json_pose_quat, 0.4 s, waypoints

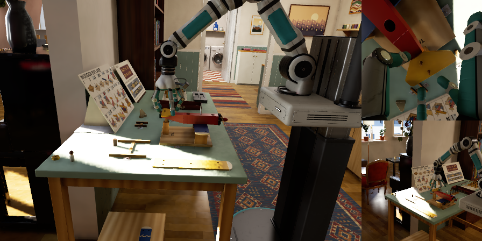R 599 -27 134, 1 0 -100, 100 -5 1, 68, tips 0 -44 147, 105 -34 136, 23 32 147, -25 34 147, -105 -34 135. Base. Camera 567 1034 455, -3 -94 -34, -100 2 4
{"arm": {"position": [0.599, -0.027, 0.134], "rotation": [0.005, 0.725, 0.689, 0.002], "gripper": 0.068, "thumb": [0.000, -0.044, 0.147], "index": [0.105, -0.034, 0.136], "middle": [0.023, 0.032, 0.147], "ring": [-0.025, 0.034, 0.147], "little": [-0.105, -0.034, 0.135]}, "base": [0.000, 0.000, 0.000]}

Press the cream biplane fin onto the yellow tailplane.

{"arm": {"position": [0.598, -0.028, 0.157], "gripper": 0.066, "thumb": [0.000, -0.041, 0.147], "index": [0.109, -0.036, 0.133], "middle": [0.024, 0.033, 0.147], "ring": [-0.024, 0.034, 0.147], "little": [-0.112, -0.036, 0.129]}}
